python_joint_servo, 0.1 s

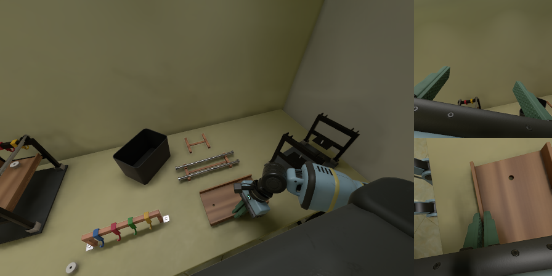R joints 39 58 -51 116 71 -61 132, 346 -211 27, 0 47 -88, 100 0 1, 5. L joints 92 111 -34 137 -108 36 27, 405 402 618, 99 -12 -7, -14 -92 -37, 110. Torso joints 457. Base. Head -20 44. Camera 160 -28 637, 68 -25 -70, -34 -94 0
right.servo_j([0.689, 1.004, -0.883, 2.027, 1.233, -1.071, 2.300])
right.gripper.move(0.005)
left.servo_j([1.606, 1.946, -0.596, 2.388, -1.879, 0.637, 0.464])
left.gripper.move(0.110)
torso.move(0.457)
base.move(0.000, 0.000, 0.000)
head.move(-0.348, 0.769)

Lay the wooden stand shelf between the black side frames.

right.servo_j([0.698, 1.016, -0.875, 2.049, 1.242, -1.084, 2.314])
right.gripper.move(0.000)
